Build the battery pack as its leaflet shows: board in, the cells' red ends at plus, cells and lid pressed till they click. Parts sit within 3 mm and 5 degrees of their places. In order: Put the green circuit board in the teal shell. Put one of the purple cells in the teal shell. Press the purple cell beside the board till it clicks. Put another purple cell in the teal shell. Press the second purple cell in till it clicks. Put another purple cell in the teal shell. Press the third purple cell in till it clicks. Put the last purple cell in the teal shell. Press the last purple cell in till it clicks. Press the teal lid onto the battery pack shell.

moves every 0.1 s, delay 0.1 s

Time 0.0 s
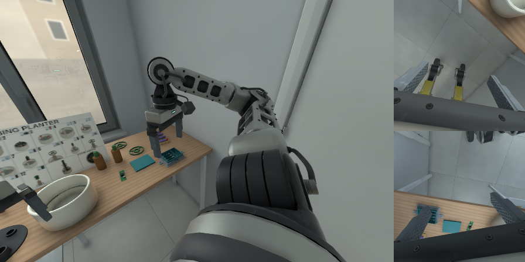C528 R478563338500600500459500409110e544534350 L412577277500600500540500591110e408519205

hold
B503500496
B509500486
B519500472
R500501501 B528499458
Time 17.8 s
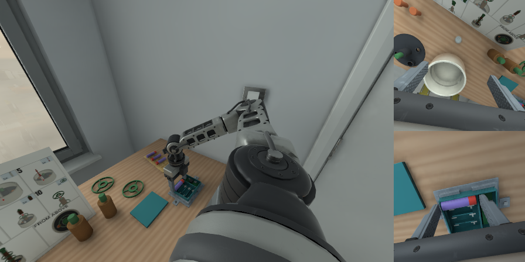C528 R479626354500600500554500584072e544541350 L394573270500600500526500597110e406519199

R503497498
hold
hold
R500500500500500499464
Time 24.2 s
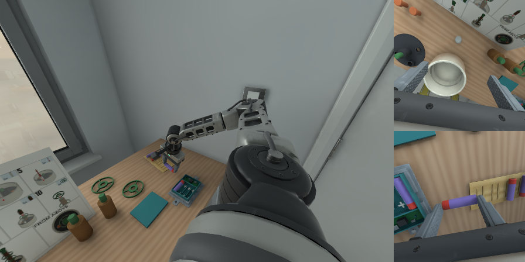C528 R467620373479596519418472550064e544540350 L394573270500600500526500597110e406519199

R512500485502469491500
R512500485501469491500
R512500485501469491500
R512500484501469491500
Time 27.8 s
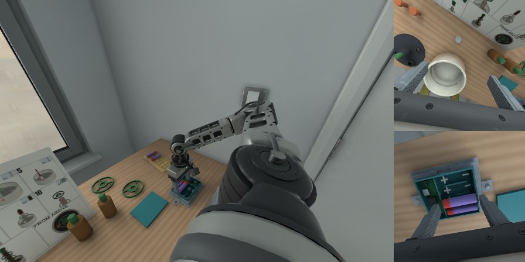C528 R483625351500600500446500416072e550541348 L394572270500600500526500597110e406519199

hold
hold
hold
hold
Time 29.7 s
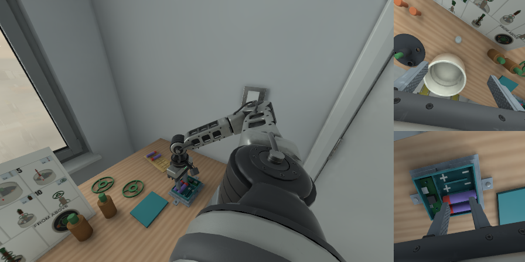C528 R482625352499600501445500416036e549541348 L394572270500600500526500597110e406519199

R465496543508503510514
R462499546509503511500
R462499546510503512514
R462499546510504512500
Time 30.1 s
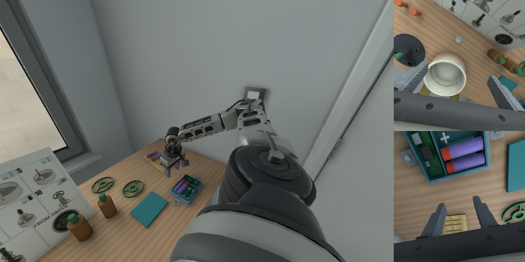C528 R468622369485598513442502419050e542540351 L394572270500600500526500597110e406519199

R462499547509504512515
R461498547509503512500
R462498546509503512500e467500505
R466498542508503511500
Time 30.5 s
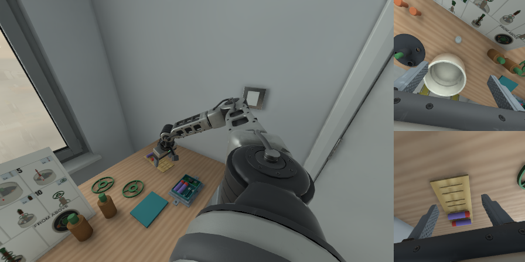C528 R452622389470592526437502422079e530540353 L394572270500600500526500597110e406519199

R471498536507503510500
R480502526505502507500
R487504516503501505500
R494504508
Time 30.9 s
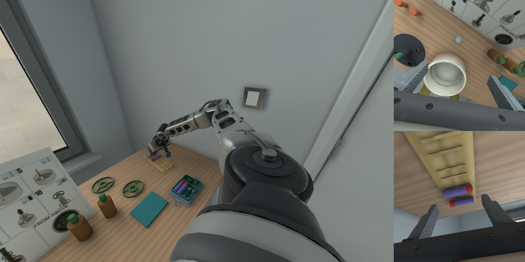C528 R440622404459584536434500425079e518542354 L394573270500600500526500597110e406519199

hold
R500500500501500500500
hold
hold
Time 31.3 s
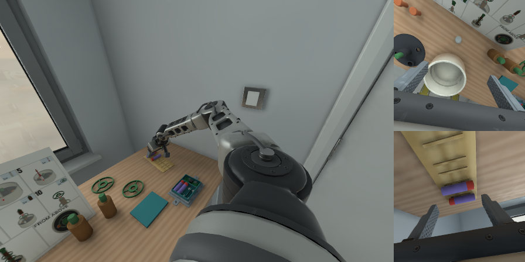C528 R438622406457582537434500425079e516543354 L394573270500600500526500597110e406519199

R502509498
R503516496
R502518496
R500515498
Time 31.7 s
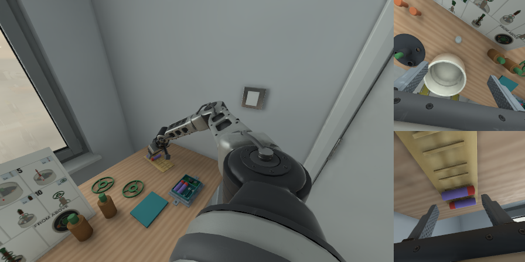C528 R439626405458582538434500425079e516544354 L394573270500600500526500597110e406519199

R500509500
hold
R500500500
hold
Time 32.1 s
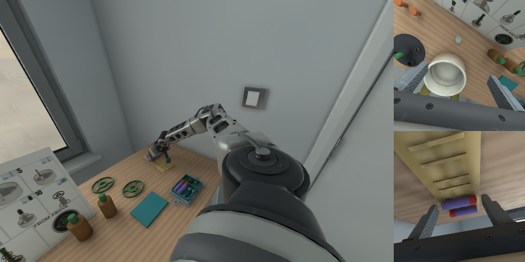C528 R439630405458582538434500425079e514546353 L394573270500600500526500597110e406519199

R500500500500500500473
hold
hold
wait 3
R501491499
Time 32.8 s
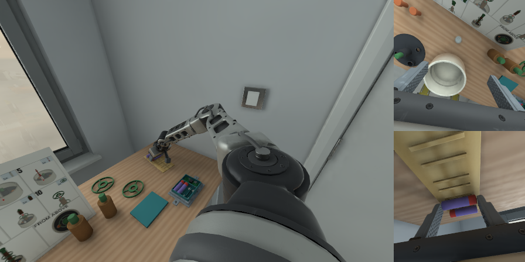C528 R439630405458582538434500425064e514546353 L394573270500600500526500597110e406519199

R502481498498502501500
R506475493494509502500
R511476487489516504500
R515484483486522505500
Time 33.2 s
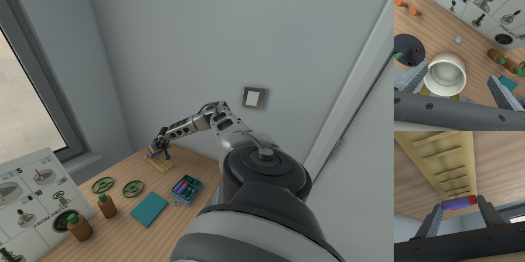C528 R440623404458583537430496429064e519543354 L394573270500600500526500597110e406519199

R517493481484525506500
R517498479484527506500
R518500479485527505500
R518501479485528505500
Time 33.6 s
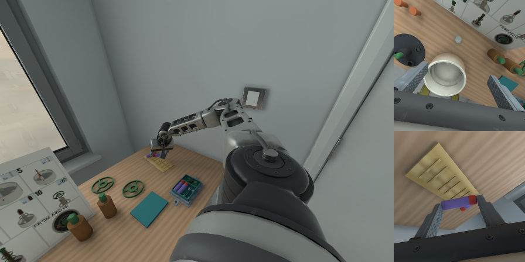C528 R447619396464587532411477461064e528541354 L394573270500600500526500597110e406519199

R517501480485528505500
R518501480486528504500
R518501479486528503500
R518501479487529503500
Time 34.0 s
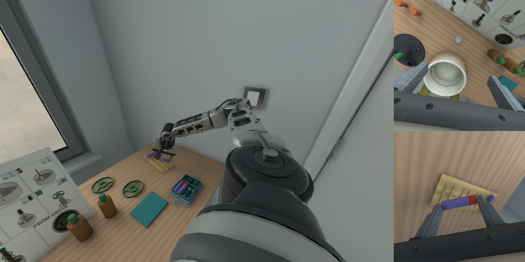C528 R454619387470591527406467506064e534541352 L394573270500600500526500597110e406519199

R518501479487529502500
R518501479488529502500
R517500479488530502500
R517500480489530501500
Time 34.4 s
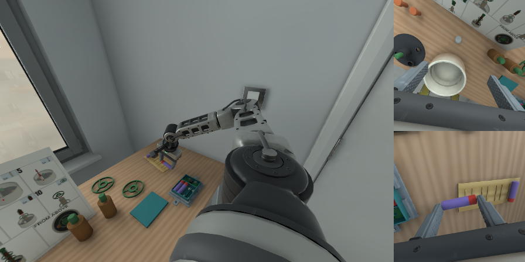C528 R462620378476595521419469550064e540541351 L394573270500600500526500597110e406519199

R518501480490530501500
R518501479490530500500
R518500479490531500500
R517500479491531499500
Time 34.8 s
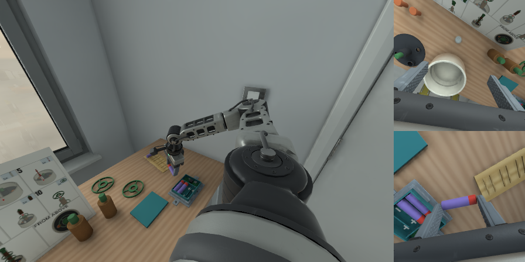C528 R470620369483597515450478584064e545540349 L394573270500600500526500597110e406519199

R518501479492530499500
R518501479492530499500
R518500480493531498500e511503495
R517500479493531497500e510504495 Le500502500
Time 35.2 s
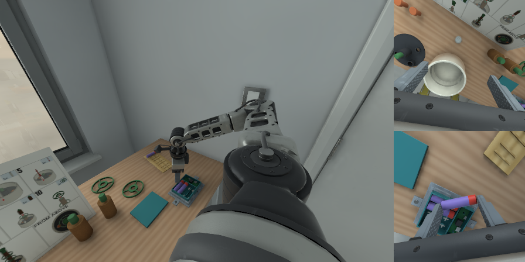C528 R478620360490599509493490599064e550540347 L394573270500600500526500597110e406519199

R517500480494531497500e510502494
R516500481495529497500e509501495
R515501483496525497500
R511503488497518497500
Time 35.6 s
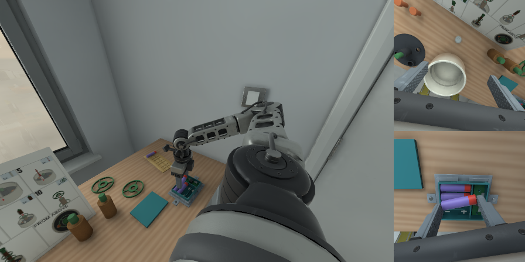C528 R485620351497600503537498593064e555541345 L394572270500600500526500597110e406519199

R507505492498512498500
R503504496499506499500
hold
R500500500
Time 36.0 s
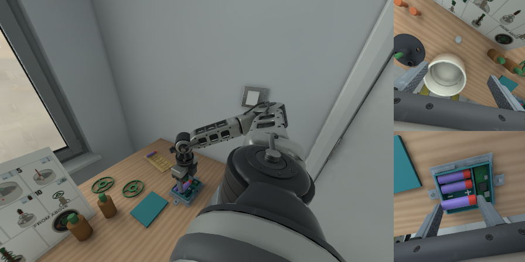C528 R488621347500600501554500584064e556541345 L394572270500600500526500597110e406519199

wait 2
R500507500
R501514500
R501516500
R501513500499500500510
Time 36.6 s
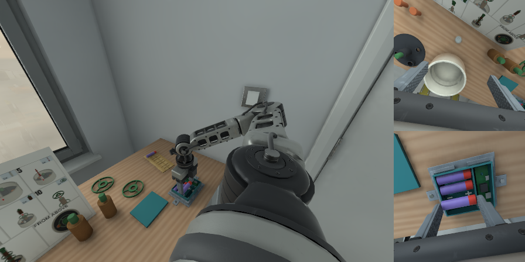C528 R488624347500600501554500584064e555541345 L394572270500600500526500597110e406519199

R500507500500500500508
R500502500500500500500
hold
hold
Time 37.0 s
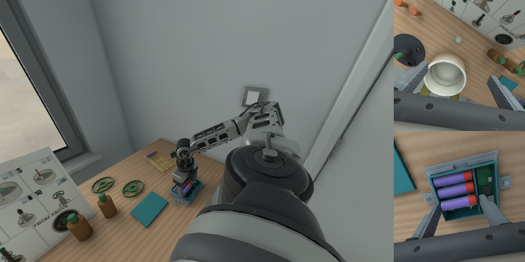C528 R489627347500600500554500584072e553541346 L394572270500600500526500597110e406519199

hold
R500496500
R500492500
R500493500
R500497500
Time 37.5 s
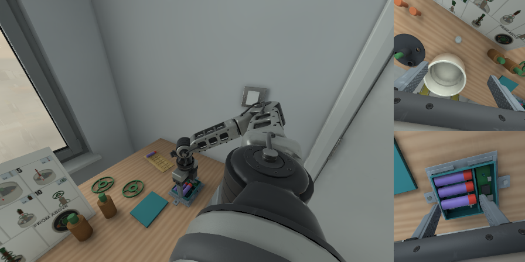C528 R489626347500600500554500584072e554541345 L394572270500600500526500597110e406519199

hold
hold
R500500500500500500464
hold
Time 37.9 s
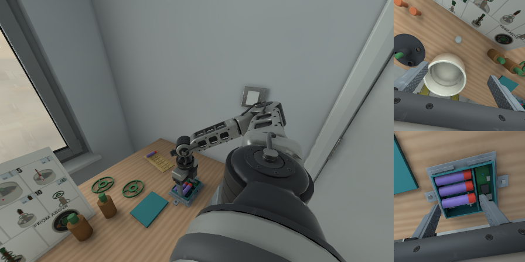C528 R489625347500600500554500584070e554541345 L394572270500600500526500597110e406519199

hold
hold
R500503500
R500507500
R500510500
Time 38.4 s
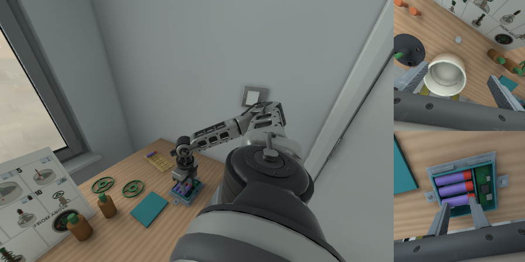C528 R488625348500600500554500584036e554541345 L394572270500600500526500597110e406519199

R500511500
R500511500
hold
hold
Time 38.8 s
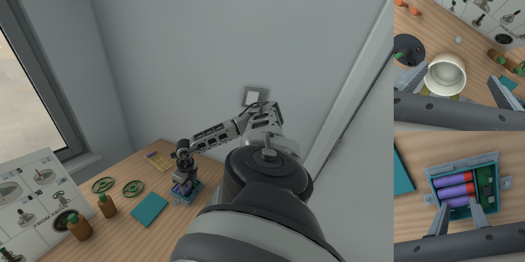C528 R488628348500600500554500584036e553541347 L394572270500600500526500597110e406519199

hold
hold
R500499500
R498490502500500500500
R489484513502501502500
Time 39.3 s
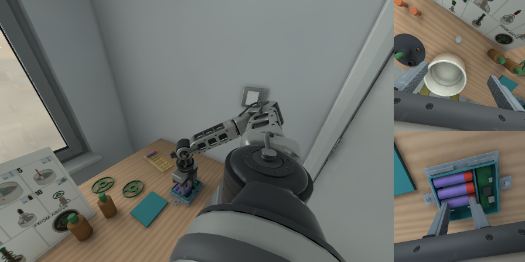C528 R488628347500600500554500584036e553541346 L394572270500600500526500597110e406519199

R478484525505502505500
R467491536506503507500
R461497543507503509514
R459499546508503509500
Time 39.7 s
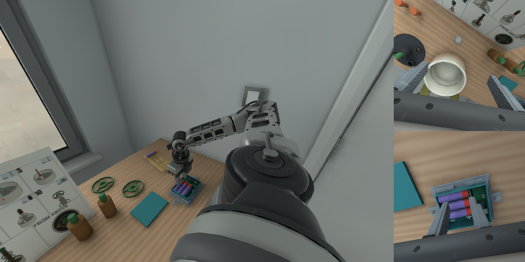C528 R480622357494600506557499582036e550541348 L394572270500600500526500597110e406519199

R459499547508503509527
R458499547508503510500e468497510
R458499547508504510515e467496509
R458498547508504510500e465498506
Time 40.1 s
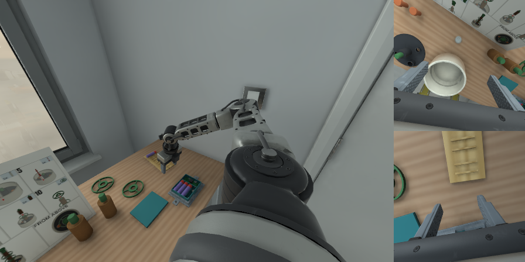C528 R462622377481597517560498580064e537541352 L394573270500600500526500596110e406519199

R459498547508503510500e464502504
R459499546508503510500e462503502
R460499545508503510500
R463499542507503510500
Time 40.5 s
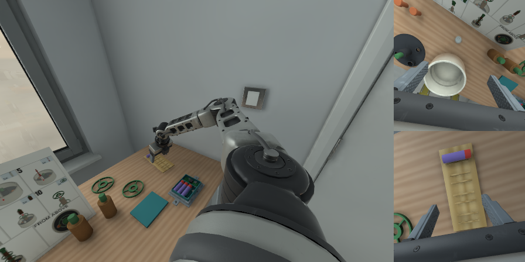C528 R445622397469591528565498576079e521541354 L394572270500600500526500597110e406519199

R467499537506503509500
R477502527505502506500
R486505517503501504500
R494504509
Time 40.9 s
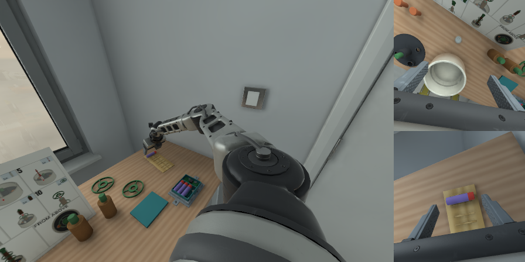C528 R431622412460584537568500574079e506546352 L394573270500600500526500597110e406519199

R498502503501500501500
hold
hold
R501508498500499500500
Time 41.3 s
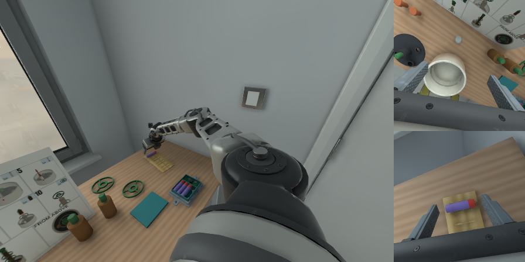C528 R429623414458583538568500574079e504548352 L394573270500600500526500597110e406519199

R502515496500498500500
R501518497
R500515499
R500509499
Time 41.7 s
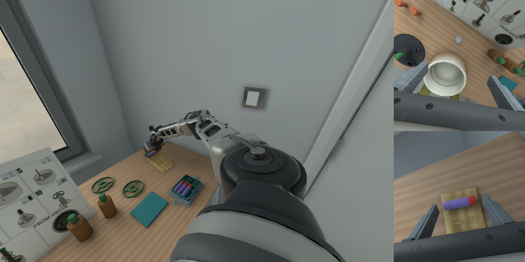C528 R430628413458582537566500575079e503551351 L394573270500600500526500597110e406519199

hold
hold
R500500500500500500473
hold
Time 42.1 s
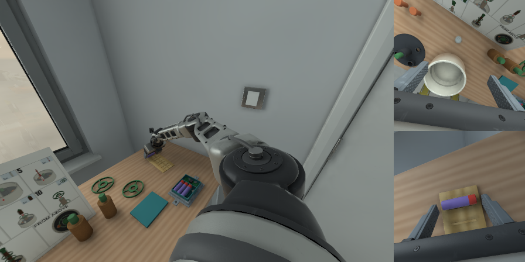C528 R430630413458582537566500575079e502552351 L394573270500600500526500597110e406519199

hold
R500500500
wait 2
R500491500
R502480498500500499500
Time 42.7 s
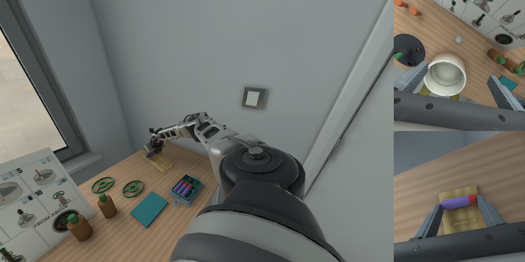C528 R430630413458583537566500575064e502552351 L394573270500600500526500597110e406519199

R511473488498499497500
R522474477497499495500
R534484465495498493500
R541495456493497491500
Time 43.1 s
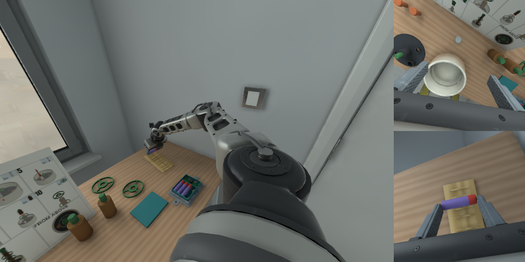C528 R436619406462585535566499575064e512544353 L394573270500600500526500597110e406519199

R544501452492497490500
R544502452492497490500
R545502452492497489500
R545502452492497489500
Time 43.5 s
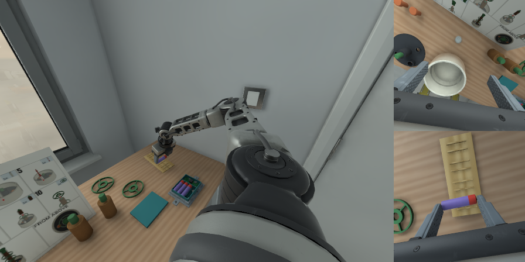C528 R455619386473593524562498578064e531540353 L394573270500600500526500597110e406519199

R545502452492497490500
R545502451492497490500
R545502451492497490500
R544501452492497490500e531504485
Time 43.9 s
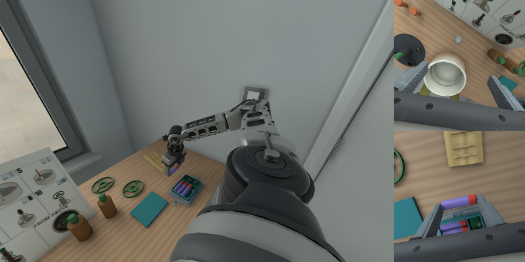C528 R473620366486598513558498581064e546540349 L394573270500600500526500597110e406519199

R542501456492497491500e528504485
R537501460493497492500e524503486
R527503471494498494500e515502490
R517505481496499496500
